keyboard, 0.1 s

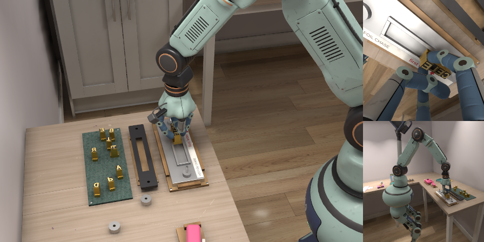R -13 860 942, 1 100 0, -34 1 94, 25, tips 0 29 102, 15 7 146, -15 7 146. Base. Camera 922, 0 65 76, 100 0 0

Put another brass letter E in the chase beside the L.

> f1 w1 x15
